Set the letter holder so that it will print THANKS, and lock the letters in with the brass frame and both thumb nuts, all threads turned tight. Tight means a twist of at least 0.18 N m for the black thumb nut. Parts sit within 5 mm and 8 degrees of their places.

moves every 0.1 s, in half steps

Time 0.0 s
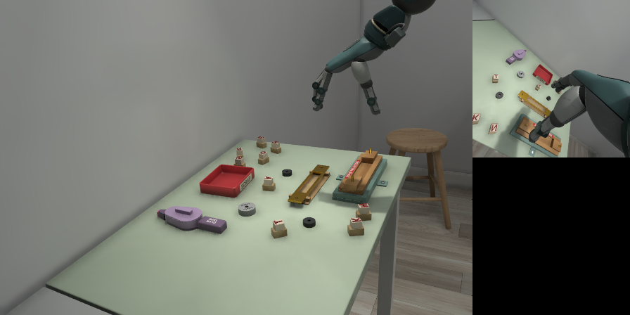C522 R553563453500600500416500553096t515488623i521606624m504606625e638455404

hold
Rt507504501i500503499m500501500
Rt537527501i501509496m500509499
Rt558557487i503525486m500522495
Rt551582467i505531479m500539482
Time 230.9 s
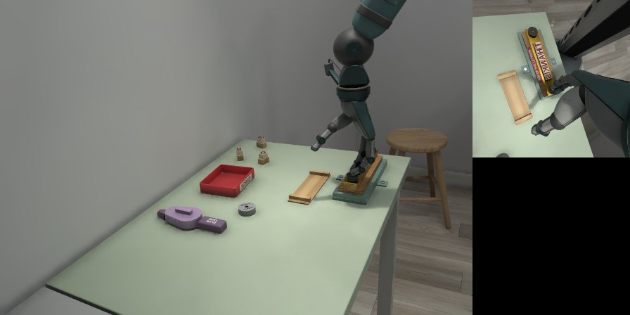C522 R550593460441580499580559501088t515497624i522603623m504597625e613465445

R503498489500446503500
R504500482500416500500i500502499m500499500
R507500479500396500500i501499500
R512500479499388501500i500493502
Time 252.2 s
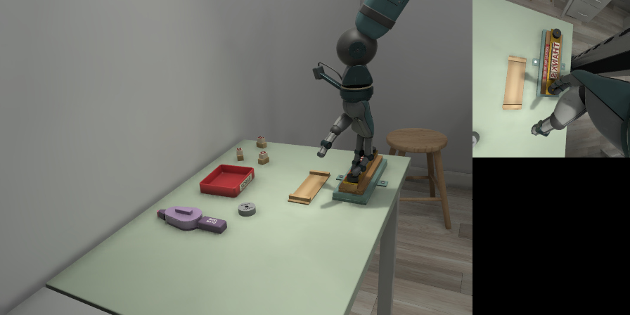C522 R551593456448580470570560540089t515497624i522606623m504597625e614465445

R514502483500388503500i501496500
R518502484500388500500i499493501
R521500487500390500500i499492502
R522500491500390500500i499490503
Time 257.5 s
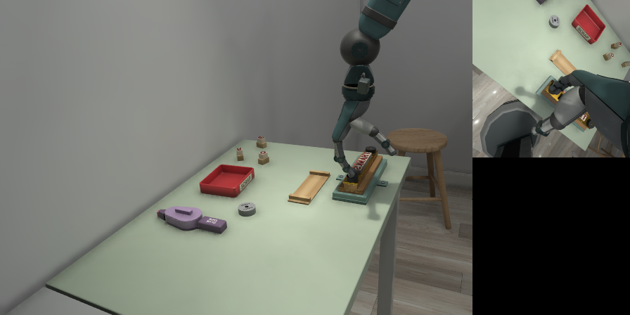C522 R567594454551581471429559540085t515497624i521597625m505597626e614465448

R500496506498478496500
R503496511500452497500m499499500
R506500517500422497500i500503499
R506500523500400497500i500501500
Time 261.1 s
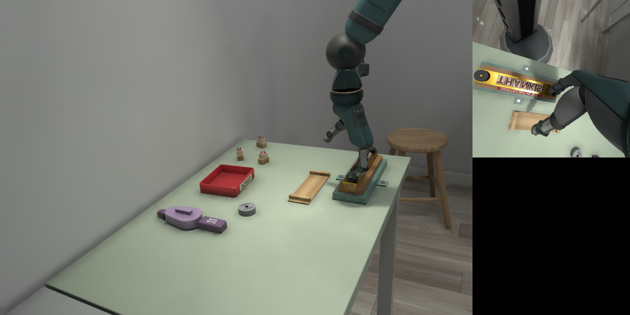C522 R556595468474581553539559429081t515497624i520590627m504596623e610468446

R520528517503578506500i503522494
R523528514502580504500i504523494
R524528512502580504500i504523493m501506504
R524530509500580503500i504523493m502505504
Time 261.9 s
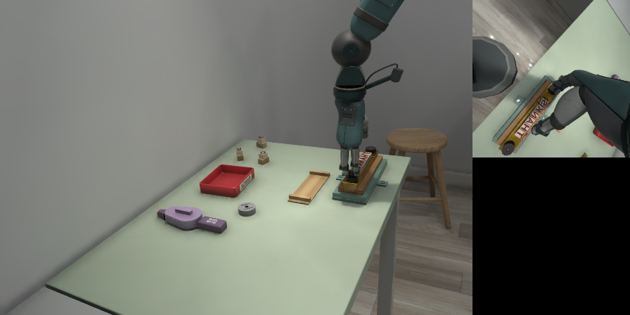C522 R565594466533580550453559435085t515497624i523597625m505597626e612467448

R527534495497580494500
R527534492497578494500i499519495
R527532490496578493500m500503503
R524532487496578490500m500502502
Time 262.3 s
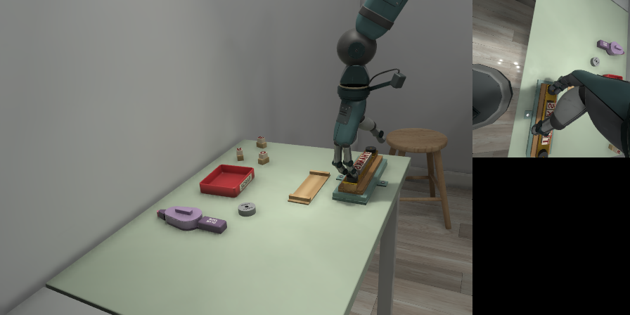C522 R567594463551582526424557468085t515497624i523597625m505598626e613466448

R521534484496578490500i498519494
R519534483494578489500m500501502
R518532481494580489500i498519494m500501502
R512532481494574486500m500501501
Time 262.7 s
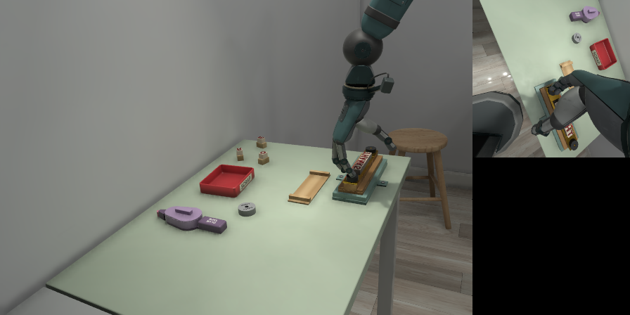C522 R568595458554584495417554510084t515497624i521596626m504597626e615465448

R514530486494548486500
R515530493
Ri499519494
hold
R515530495495508485500
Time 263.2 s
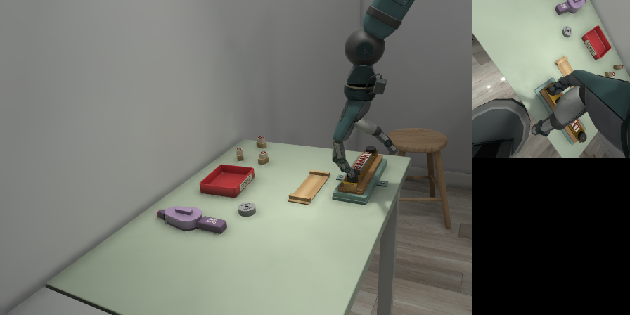C522 R568595457552584487419554521085t515497624i521596626m504597626e615464448

R511530488494532483500m501500501
R508530483493558485500m501499501
R504530479494572486500
R502530477494574486500m502498502
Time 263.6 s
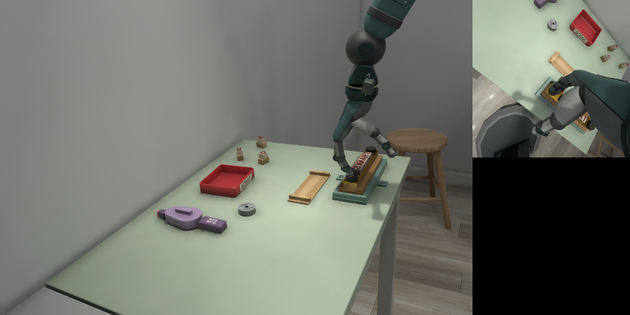C522 R566595454545584468429555545084t515497624i521596626m504597625e615464447

R498530479494574486500
R494530483494576486500m501500501
R490530485494576486500
R488530486494574486500m500502500
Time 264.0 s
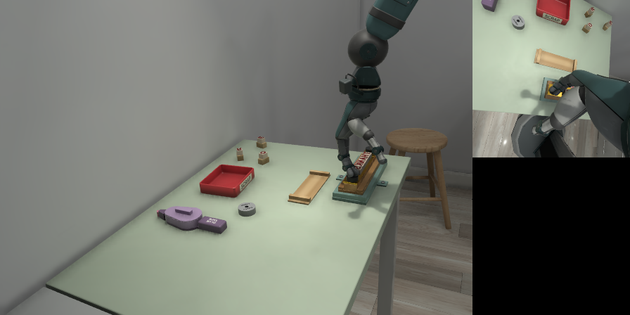C522 R563595451523582447461557572081t515497624i520594626m505593626e615464447

R487530488495574487500i501521493m500503500
R487530490496574490500i502522493m500504500
R486530495497574492500i503523493m500505500
R484528496497574492500i503525493m500506500
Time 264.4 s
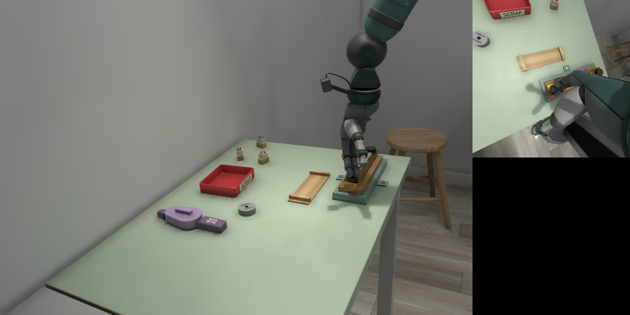C522 R558595450494580441502560580079t515497624i520591625m505592625e614465446

R482526499497574492500m500508500
R482526502497576494500i503528493
R483526506498576496500i504529492m499509500
R483526509499574499500i504530492m499509501
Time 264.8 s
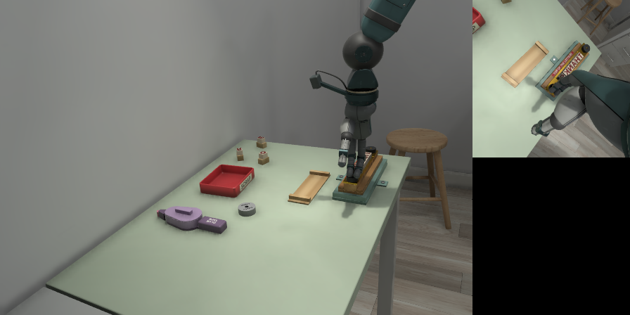C522 R554595451466580450544560567079t515497624i520590626m505593625e613465445

R483528512499574499500i505531491m499509501
R485528516500576500500i505532490m500509501
R488528519500576500500i505533489m500509501
R489528520501576501500i506534489
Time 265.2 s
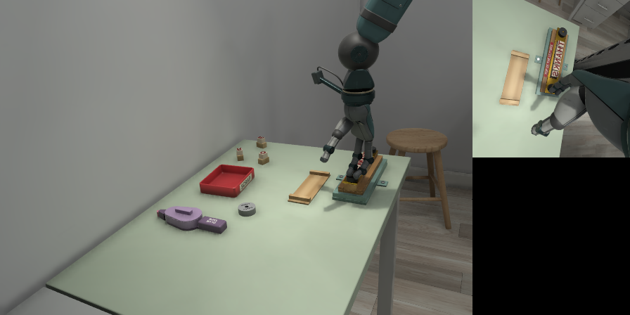C522 R551595455447580473572559535081t515497624i520591626m503595625e612466445

R492528523500576503500m501509501
R495528523502572504500i506534488
R498530517502546504500
R499532510i506533486m503505500
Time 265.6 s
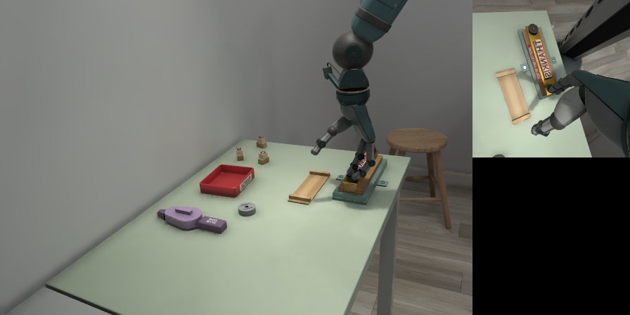C522 R550594459441581500581559500084t515497624i521594627m502600626e611467445

Rm504504500
Rm504502500
R500532506500500506500i506530486m504501500
R502522507i505529487m505500500
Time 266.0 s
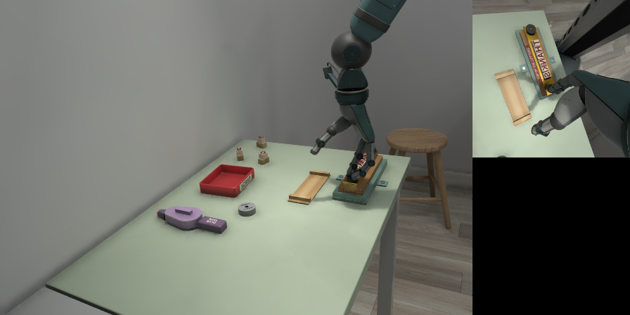C522 R550594459442581501581558498085t515497624i521594627m502600626e611467445

R502510507500500506500i505527488
R504488507i504525489m505498500
R509470508i504521489m505496500
R516466507i501506494m503495500
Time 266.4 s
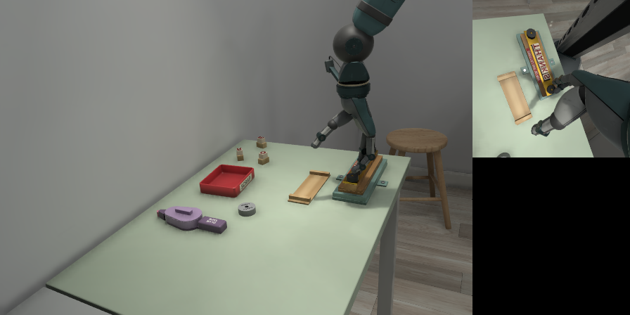C522 R551590461441580501580559498095t515497624i525615620m507599625e614465445

R521474501500500503500i497486504m498497500
R525486499501502501500i496483506m497498500
R525494499i497485506
R517498500
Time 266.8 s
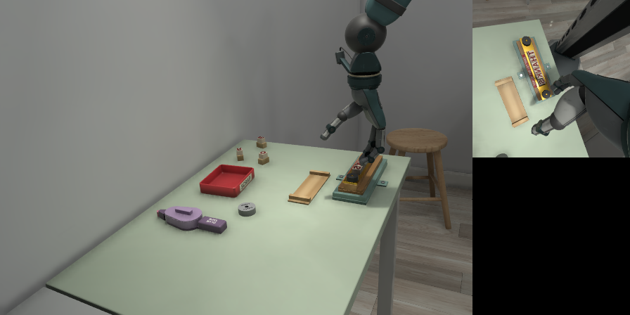C522 R556587460440580502580560498085t515498624i521598625m504596625e620461444

R506502500500500500500
hold
hold
hold
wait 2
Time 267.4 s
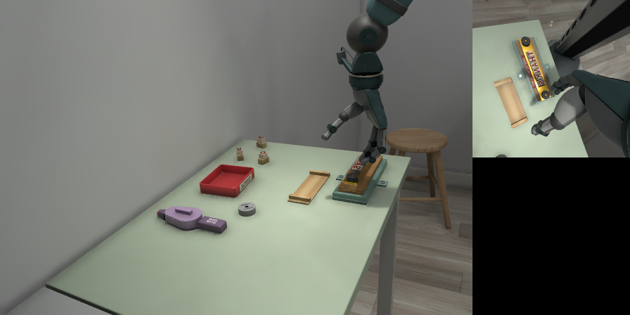C522 R556587460440580502580560498084t515497624i521596625m504596625e620461444

R500500494500478500500
R498502487500450500500
R500502480500420500500
R502502477500398500500
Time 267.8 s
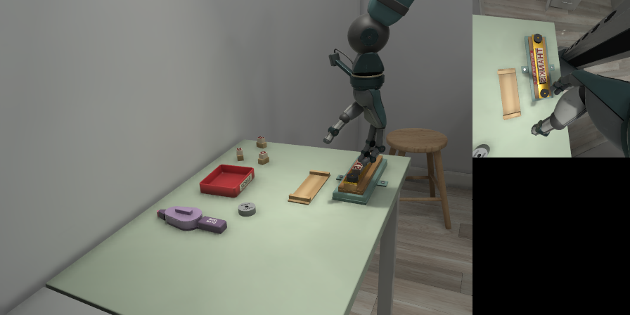C522 R556588457442580483576560523084t515497624i521596625m504596625e621461444

R508502477500388500500
R512502479500386500500
R515502484500388500500
R518502487500388500500
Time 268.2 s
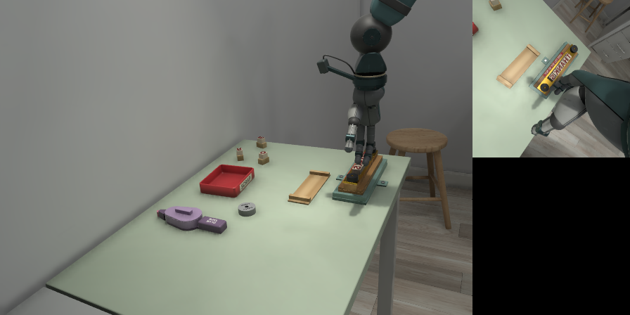C522 R559588451473580446536560571084t515497624i521596625m504596625e621460444

R521504492500388500500
R523504497500388500500
R523502502500388500500
R521502507500388500500
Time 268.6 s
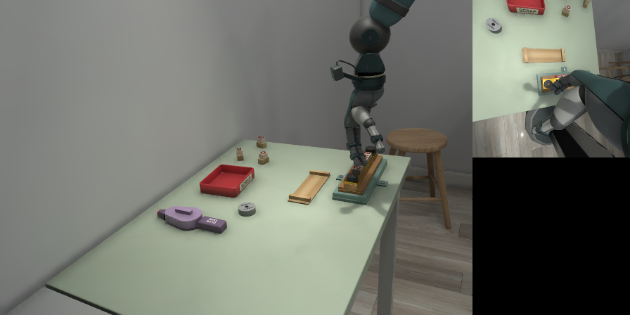C522 R566588451520580443474560575084t515497624i521596625m504596625e621461446

R519502512500388500500
R516502518500388500500
R512502522500386500500
R509502525500384500500
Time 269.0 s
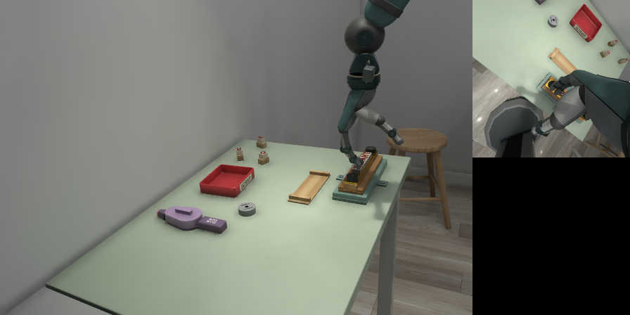C522 R570589455555580475427560533084t515497624i521596625m504596625e619462447

R503502525500384500500
R499502527500384500500
R492502526500384500500
R486502526500384500500
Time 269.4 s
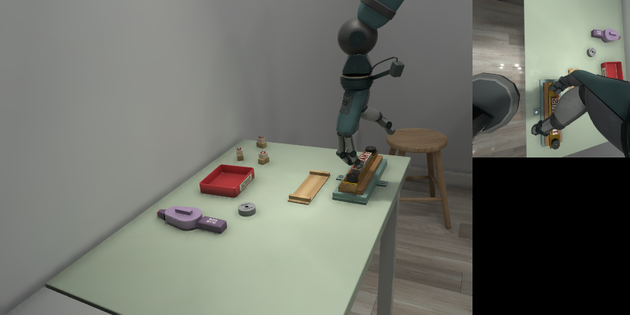C522 R570589463555580524427560468084t515497624i521596625m504596625e617463447

R481502523500382500500
R476502522500382500500
R473502516500382500500
R471502511500380500500
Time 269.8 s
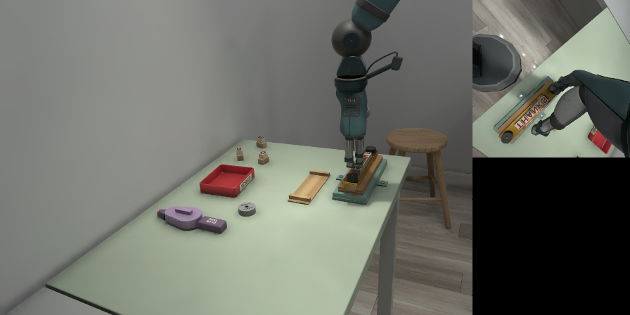C522 R564590468518580557476560424084t515497624i521596625m504596625e615464447

R469502503500380500500
R469502498500380500500
R469502492500382500500
R470502488500384500500
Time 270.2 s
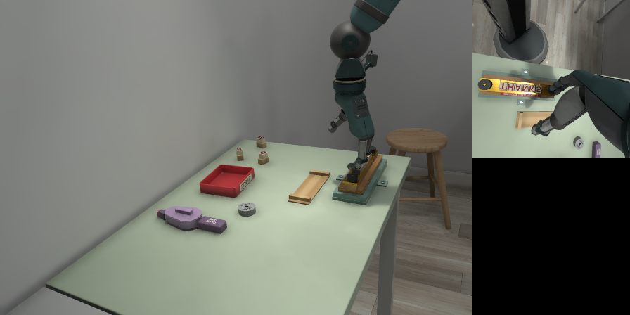C522 R556590468469580551542560432084t515497624i521596625m504596625e614465446

R476504485500394500500
R484508485500412500500
R491514489500446500500
R496518496
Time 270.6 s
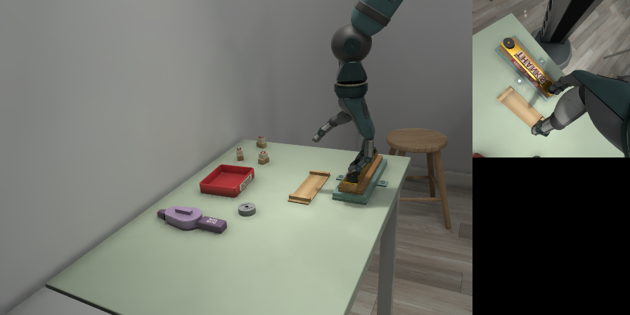C522 R551592464445580524574560468084t515497624i521596625m504596625e613465445

R499516499
R500512500
R500510500500500500500
R499512501
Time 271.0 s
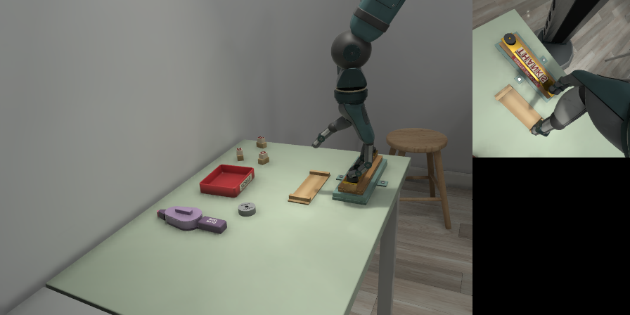C522 R551594464445580523574560470084t515497624i521595626m504596625e612467445

R497514503
R494518503
R494522503
R493524504i500505500
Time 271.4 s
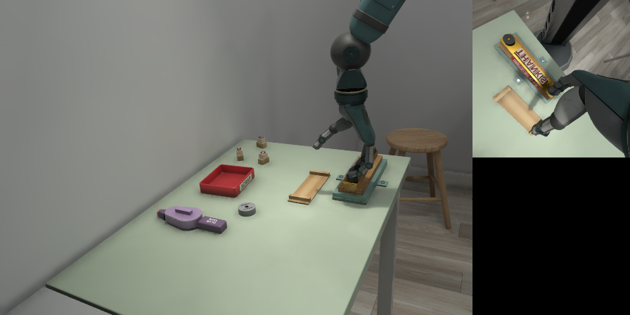C522 R552595463446581522575558469080t515497624i521592626m504594625e611467446

R490526504i500506499m500503500
Ri501508499m500505500
Ri501510499
R489524506502506507500i501511499m500507500
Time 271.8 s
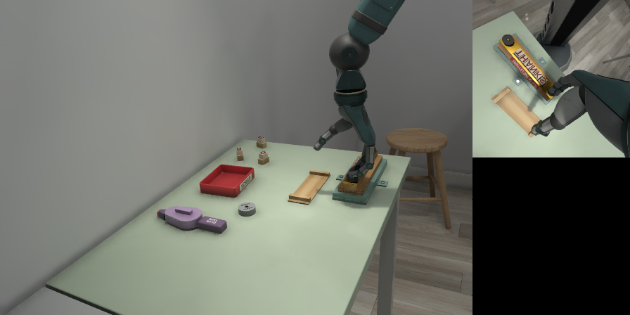C522 R552595463447582522576557469079t515497624i521590626m504592625e610468446

R493524513503530508500i501512498m500507500
R499524518503558508500i501514498m500508500
R505524521503574508500i501515498
R510524521502578507500i502517497m500508501
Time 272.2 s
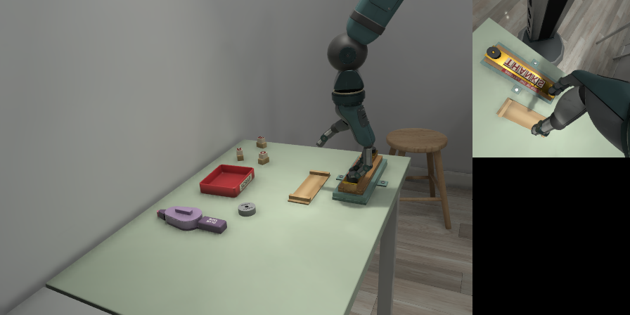C522 R553595466458581540561558446079t515497624i520589626m504595623e610468446

R513524521503578506500i502519496
R516526518503578506500i503520496m501507503
R519526518502580504500i503521495
R522526515502580504500i503521495
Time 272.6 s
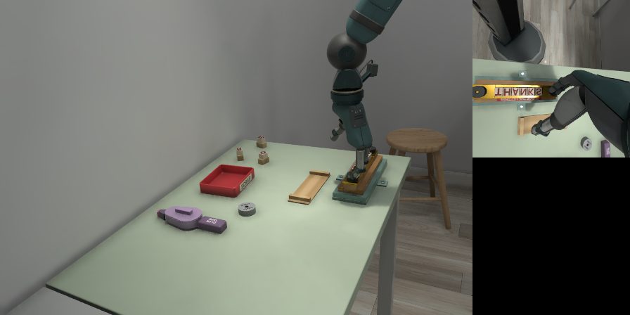C522 R557595468484580558523560423081t515497624i520591626m503596623e610468447

R523528511502580504500i503522495m502506504
R526528508500578503500i503522495
R527528507500578500500i503523494
R528530505499578499500
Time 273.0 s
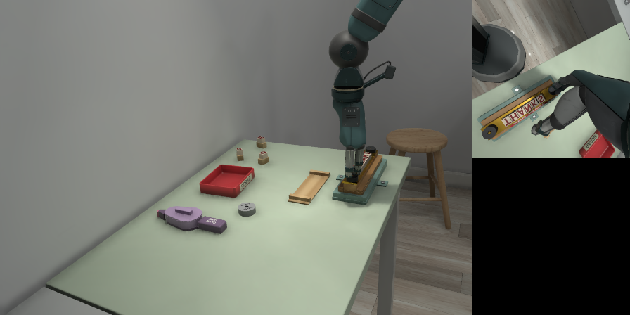C522 R562594468515580558478560423084t515497624i522593627m504598624e611467447

R528532502499580499500i502522493
R530532498498580496500m501502504
R527532492497578494500i501522493
R527532490497576494500m501503503
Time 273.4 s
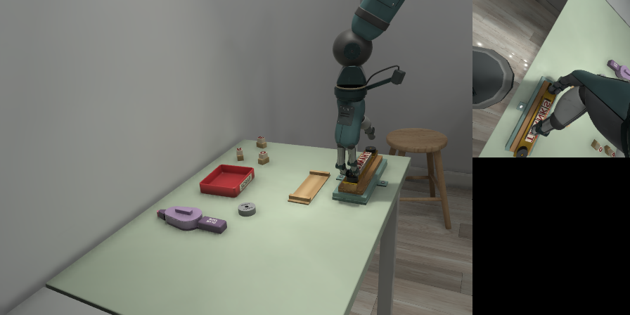C522 R566594465542581542439559446084t515497624i522594626m504598625e612466448

R525532488496576493500i500522493m501503503
R525532485496578490500m501502503
R522532483496578490500i499521493m501502502
R521532481494578489500i499521493m500501502
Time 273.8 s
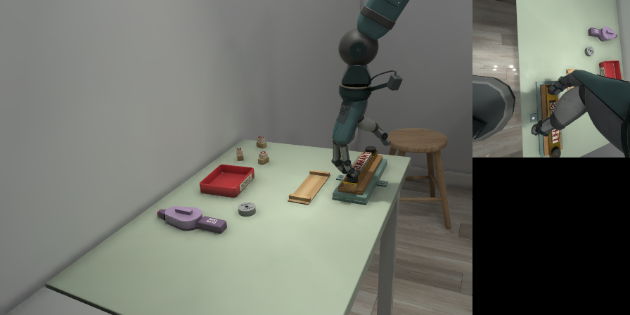C522 R568595461554583514419556484084t515497624i522596626m505596627e614465448

R515530478494576489500
R512530479494576486500
R509530479494576486500
R509530479494570486500
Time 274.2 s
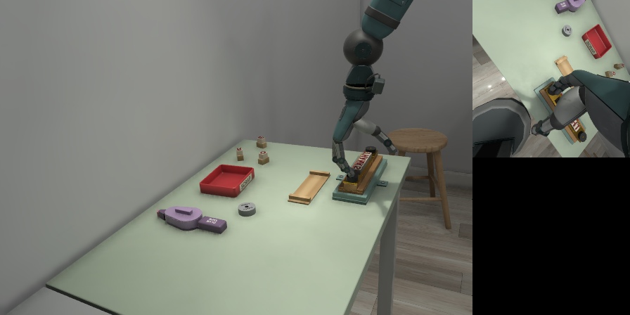C522 R567595456552584482421555527084t515497624i521596625m503597626e615465448

R511530483494546486500m502502502
R512530487m502502501
hold
hold
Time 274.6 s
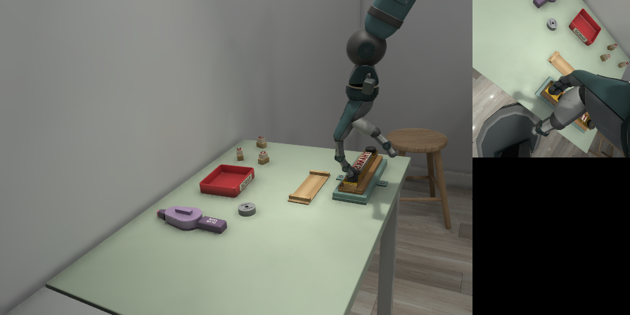C522 R567595455547584471427555541084t515497624i521598625m504596626e615464447

R510520493i500518494m502503500
R508506494
R503486497
R494468500i500513496m502499500
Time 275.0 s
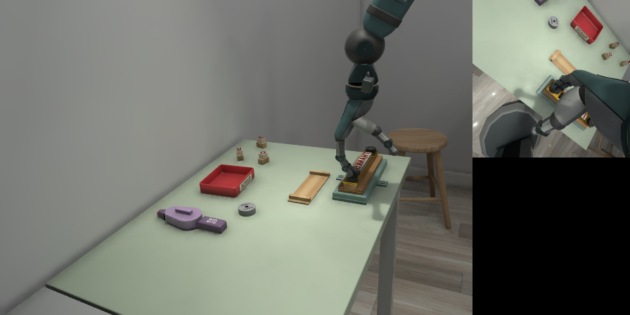C522 R568593454550582471429558540092t515497624i521609621m505599626e616464447

R483464509498502493500i500501500m500498499
R479474513i500486505m499497499
R475488515500502497500i500483505
R476496513i500487504m499499500
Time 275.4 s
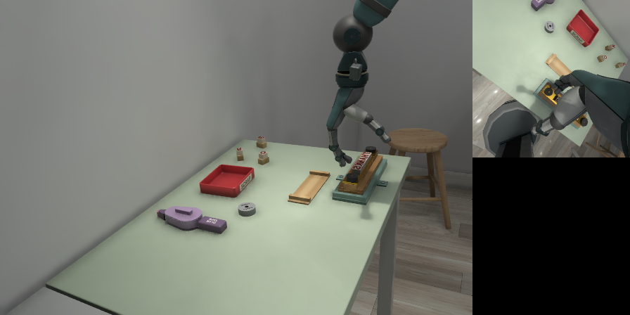C522 R564587456552580469431560541087t515498624i521602624m505596625e617464447

R486498509500502500500
Ri500497501
hold
Ri500499500
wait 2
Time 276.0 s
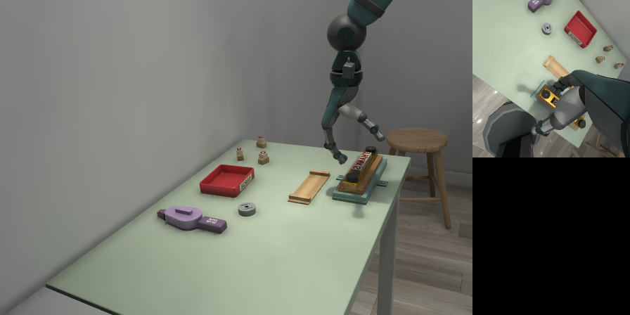C522 R562587457551580469432560541084t515497624i521596626m504596625e616464448

hold
R502502504500490500500
R505502513500476500500
R510502527500448500500
